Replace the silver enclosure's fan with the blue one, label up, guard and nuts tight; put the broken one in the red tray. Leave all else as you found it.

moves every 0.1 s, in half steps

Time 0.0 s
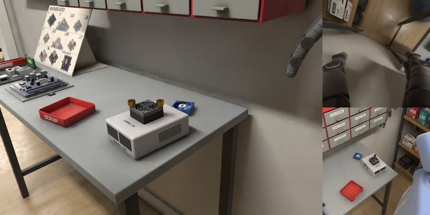C527 R583551380500600499407500538152t500408677i515590678m485590678e528435289

R498496499
B496502500
B485506500
B472512501
B460518501
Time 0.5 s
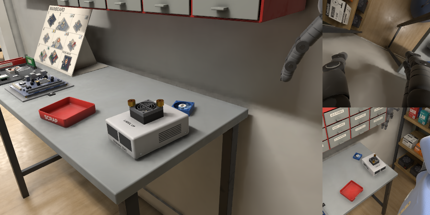C527 R577552374499600499407500538152t500408677i515590678m485590678e522435284

R491490495 B452521500
B448523500
B448523501
B453520501
B462516500
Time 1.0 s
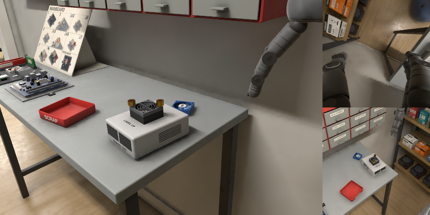C527 R555551355500600499407500538152t500408677i515590678m485590678e502435265

B474511500
B488506500
B497510500
B499523500
B498537500
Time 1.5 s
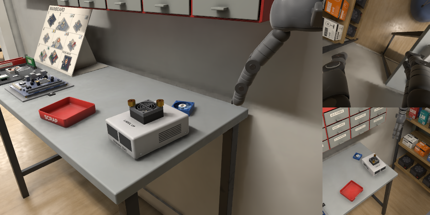C527 R547553354499600499407499538152t500408677i515590678m485590678e493435262

B498546500
B498549500
B497544501
B498531501
B499514501
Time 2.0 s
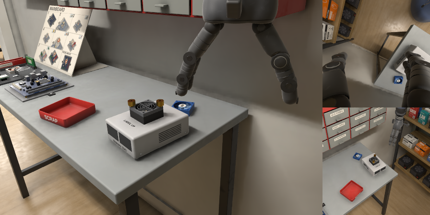C527 R524551361500600499407501537152t500408677i515590678m485590678e471435269

hold
hold
hold
hold
hold
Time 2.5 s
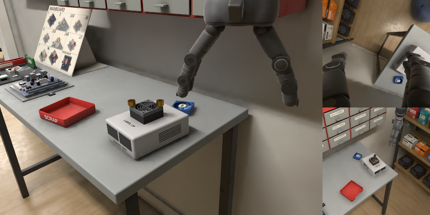C527 R525551361500600499407500537152t500408677i515590678m485590678e470435269

hold
hold
hold
hold
R484496510500520500500t500503500i500497500m500497500
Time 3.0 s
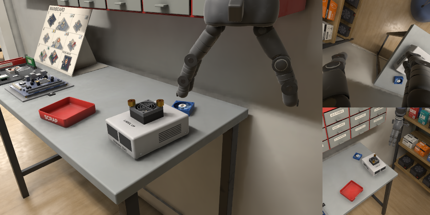C527 R525551361500600499408500539152t500408677i515590678m485590678e470435269

R471498525500542500500t500512500i500489500m500489500
R460502539500562500500i500488500m500488500
R452504546500574500500t500510499i500489499m500489499
R448504548500578500500t500508499i500490499m500490499
R448502548500580500500t500507500i500489500m500489500
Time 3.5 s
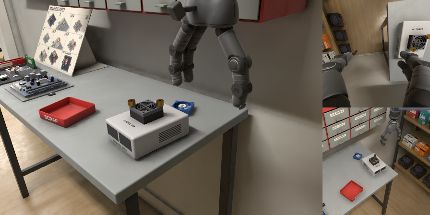C527 R513553372500600499449501586127t500424676i515573678m485573678e474440273

R448502548502580501500t500506500i500488500m500488500
R450502547503580500500t500506500i500488500m500488500
R450502547503578500500t500507500i500488500m500488500
R450502547502578501500t500508500i500488500m500488500
R449502549502578501500t500508500i500488500m500488500
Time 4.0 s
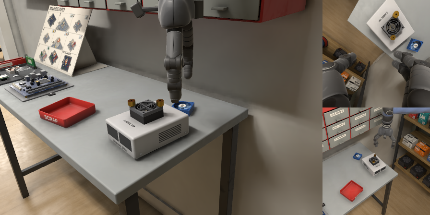C527 R500555386501600499521501598099t500434677i515555678m485555678e477442281

R449502549502580501500t500509500i500488500m500488500
R448502548502582501500t500509500i500488500m500488500
R451502543502574501500t500510500i500488500m500488500
R465500533502556501500t500510500i500488500m500488500e496486530
R478498521502536501500t500510500i500488500m500488500e489476522
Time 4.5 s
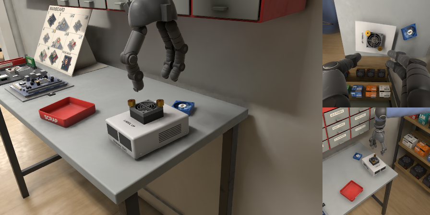C527 R489556397500600499575501566067t500448677i515538678m485538678e477440292

R488496508502516501500t500512500i500488500m500488500e494488508
R494496501503504500500t500512500i500488500m500488500e501502498
Rt500512500i500489500m500489500
Rt500512500i500495500m500495500
Rt500512500i500496500m500496500
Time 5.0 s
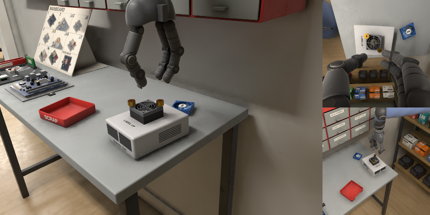C527 R489556398500600500578500562035t500466677i515524678m485524678e476438293

Rt500512500
Rt500504499i500495499m500495499
Rt500502500i500499500m500499500
Rt500505499i500497499m500497499
Rt500514496i500492497m500492497
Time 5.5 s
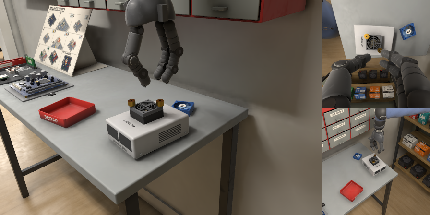C527 R488556398500600500578500563022t500476676i515520678m485520678e476438293

R496494499t500501500i500501500m500501500
R494494498t500499501i500503501m500503501
hold
hold
R496498499
R479508503500502500500
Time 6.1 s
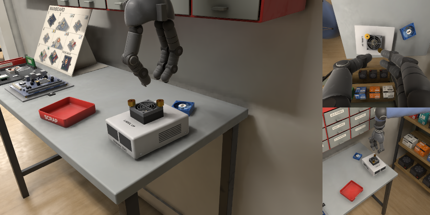C527 R488556398500600500578500563022t500477676i515521678m485521678e476438293

R461518509500504500500
R443530512500506500500
R432538516500508500500
R442540514500508500500
R461538507
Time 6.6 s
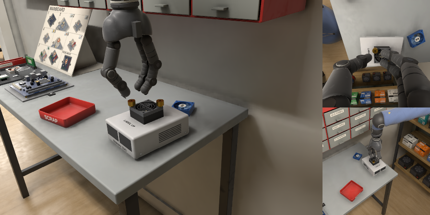C527 R474565401501600499582500558022t500477676i515521678m485521678e477439299

R480532502502502501500
R493524499
R498512499
R497502500
hold
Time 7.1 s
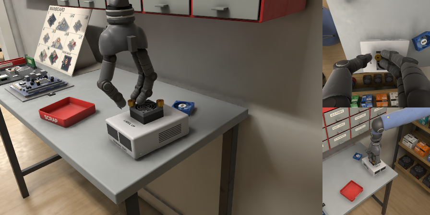C527 R472571402500600500582500557022t500477676i515521678m485521678e478442301

hold
R498496499
hold
Rt500507501i500495501m500495501
hold
Rt500508500
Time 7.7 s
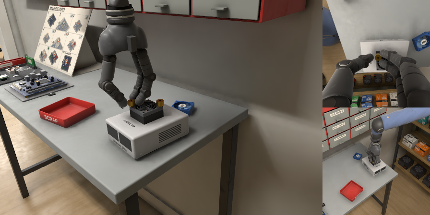C527 R472571402500600500582500557013t500483677i515518679m485518679e478442301

Ri500494500m500494500
Ri500493499m500493499
Rt500503499i500493499m500493499
Ri500492498m500492498
Rt500505498i500491498m500492498
Rt500506498i500491497m500491497
Rt500507497i500489496m500490496
Rt500508497i500490496m500490496
hold
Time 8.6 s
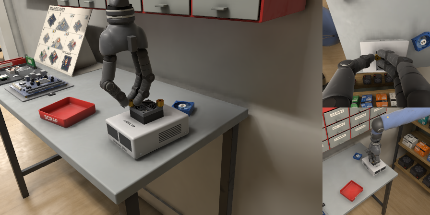C527 R472571402500600500582500557005t500485677i515512679m485512679e478442301

hold
R497496497500480500500
R500498497500462500500
R500498497500454500500
R498498499500456500500t500501500i500499499m500498499
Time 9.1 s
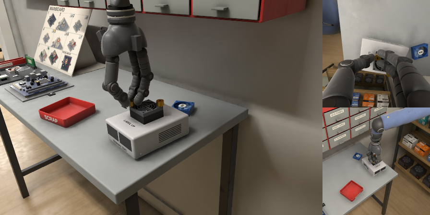C527 R473571402500600500564500577004t500485677i515511679m485512679e477440301

R498498499500472500500t500502499i500498498m500497498
Rt500503499m500496498
Rt500506498i500496498m500494497
Rt500507497i500494498m500493497
Rt500508497i500493498m500491497
hold
R498498499501496498500
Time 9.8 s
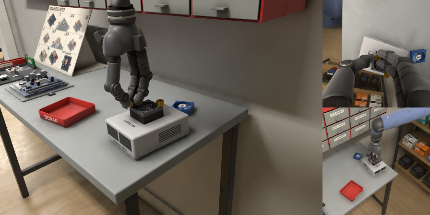C527 R473571402499600500558501582005t500485677i515512678m485512678e477440301

R498498499501470498500
R498498499500442500500t500502500i500499500m500499500
R498498499500420500500t500503499i500498499
R498498499501410498500t500504499i500496499m500497499
R498498499501406498500t500506497i500495498m500496498
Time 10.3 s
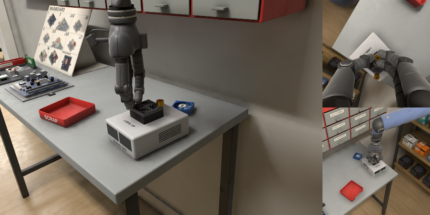C527 R473571402500600500505500600006t500484677i515512678m485512679e475436302

R500498500500404497500t500508497i500494498m500494498
R499498502500402497500t500509496i500493497m500493497
R499498502500404500500
R499498502500404500500
R497498500501404498500
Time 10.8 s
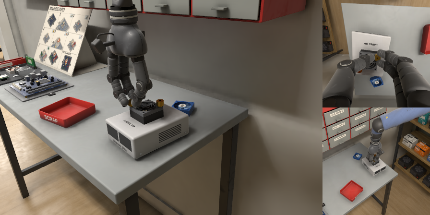C527 R474572402500600500425500566004t500484677i515511678m485511678e471429306

R497496500501404498500
R497498500500402500500
R496498502500402500500t500503499i500500501m500499500
R496496502501408498500t500505499
R496496502501418498500t500507499
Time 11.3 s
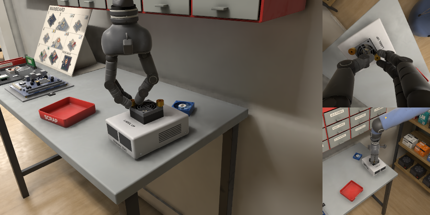C527 R474571403500600500402500482006t500483677i515512679m485511678e466423310

R496498499501444498500t500510498i500498499
R496498499500476500500t500511497i500496498
Rt500512496
hold
hold
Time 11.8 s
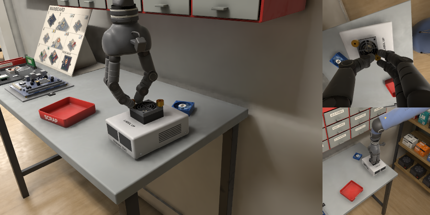C527 R474571403500600500409500457005t500485678i515512679m485513679e464420311

R494498498500484500500e507512501
R496498499500456500500e516524493
R494498501500430500500
R493500499501412498500
R493498499501402498500
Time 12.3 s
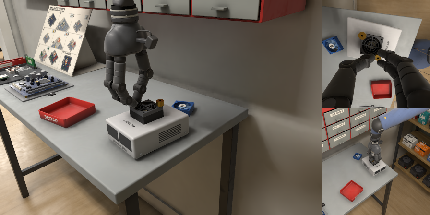C527 R474571403500600500439500420005t500486678i515513679m485513679e464420312

R493498499500400500500
R493500496498400499500t500500498i500497499
R494500495501398498500i500495498m500498499
R495498496501398498500t500499497i500493497
R495498496501400498500t500502497i500492497m500499500
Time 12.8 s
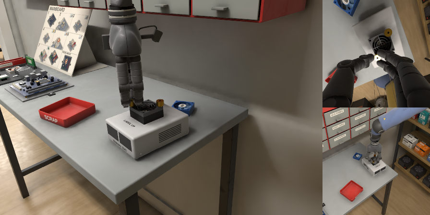C527 R473571403500600500529500404006t500483677i515511678m485512678e457413317

R496498499500400500500t500506497i500492497
R496498499500400500500t500509498
R494498498501400498500
R495498496501400498500
R498498496501402498500t500503501i500501501
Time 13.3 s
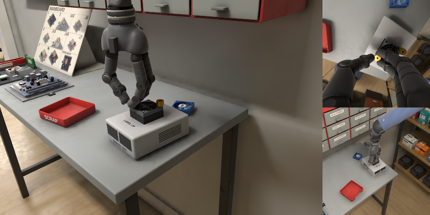C527 R473571403500600500595500468005t500485676i515510678m485512679e449406324

R498498496501412498500t500504501e513510497
R500498497500430500500t500506500e544534469
R501500498500460500500t500508499i500498499e537532474
Rt500508497
Rt500509495
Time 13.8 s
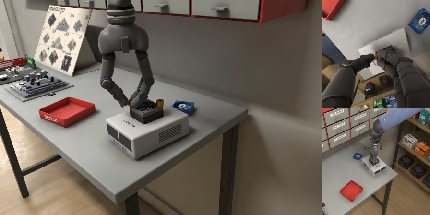C527 R472571402500600500598500519005t500485679i515512679m485512679e453409321

hold
Rt500500499i500498499
Rt500500501i500499500m500499500e515514494
R500498500t500500501i500501500m500501500e523520488
Rt500499500i500503500m500503500e524522486
